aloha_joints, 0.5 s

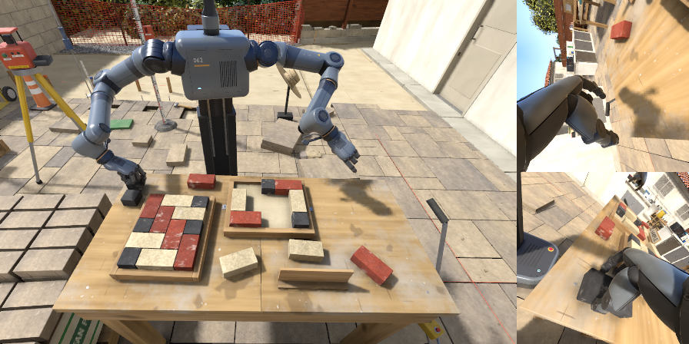R joints -34 58 14 118 94 -70 -73, 325 -394 49, 1 1 -100, 33 95 1, 32, tips 14 11 124, 26 77 125, 6 44 68, -13 40 60. L joints 24 84 -50 119 17 -80 54, 522 458 177, -11 66 -74, -99 -17 -1, 50, tips 17 -1 123, 28 -92 125, 6 -44 74, -13 -40 67. Torso joints 758. Base. Camera 1111 -86 759, -70 21 -68, 24 97 4
[0.412, 1.473, -0.874, 2.080, 0.300, -1.402, 0.940, 0.52, 0.017, -0.001, 0.123, 0.028, -0.092, 0.125, 0.006, -0.044, 0.074, -0.013, -0.040, 0.067, -0.590, 1.008, 0.253, 2.067, 1.646, -1.216, -1.266, 0.34, 0.014, 0.011, 0.124, 0.026, 0.077, 0.125, 0.006, 0.044, 0.068, -0.013, 0.040, 0.060, 0.758, 0.000, 0.000, 0.000]

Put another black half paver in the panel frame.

[0.413, 1.471, -0.874, 2.079, 0.299, -1.402, 0.939, 0.53, 0.017, 0.000, 0.124, 0.027, -0.091, 0.125, 0.006, -0.044, 0.075, -0.013, -0.040, 0.066, -0.567, 1.053, 0.271, 2.331, 1.476, -1.101, -0.711, 0.18, 0.021, 0.048, 0.116, 0.023, 0.042, 0.113, 0.006, 0.044, 0.064, -0.013, 0.041, 0.058, 0.758, 0.000, 0.000, 0.000]
